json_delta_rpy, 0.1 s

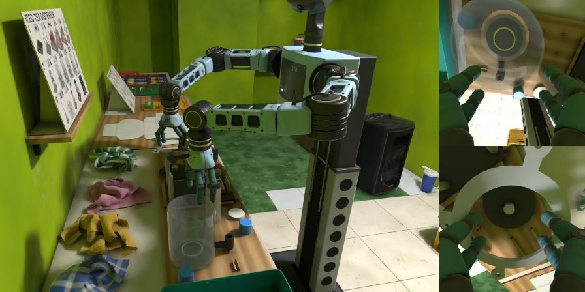R 538 -199 939, 0 0 -100, 86 -51 0, 74, tips 18 -46 131, 19 44 131, -19 45 132, -19 -45 131. L 501 295 999, -1 -1 -100, 13 -99 1, 77, tips 19 47 131, 19 -47 131, -19 -47 131, -19 47 131. Base. Camera 640 1082 1484, -21 -89 -40, -97 23 2

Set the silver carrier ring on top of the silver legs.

{"right": {"position": {"x": -3.1, "y": 20.9, "z": 6.6}, "grip": 0.94, "thumb": {"thumb_x": 0.1, "thumb_y": -1.0, "thumb_z": 0.0}, "index": {"index_x": 0.0, "index_y": 1.0, "index_z": -0.1}, "middle": {"middle_x": 0.0, "middle_y": 1.0, "middle_z": -0.5}, "ring": {"ring_x": 0.0, "ring_y": -1.0, "ring_z": 0.0}}, "left": {"position": {"x": 4.4, "y": 3.1, "z": -4.0}, "rotation": {"roll": -0.1, "pitch": 0.1, "yaw": -0.8}, "grip": 0.70}}
